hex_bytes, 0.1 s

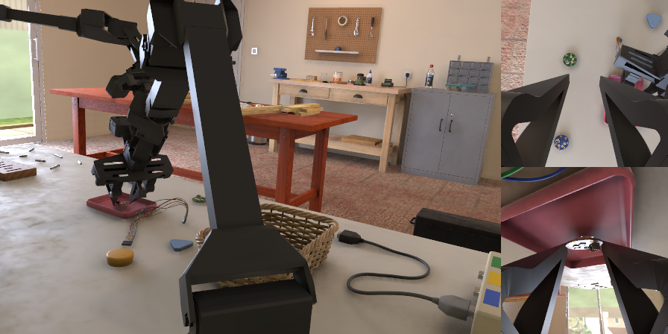R -244 294 879, -39 78 49, -79 -1 -62, 34. L -175 140 962, 43 86 -25, -51 0 -86, 30. Camera 317, 1 23 97, 100 -6 0

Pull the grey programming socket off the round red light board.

800800800800800800A448008008008008008008E0
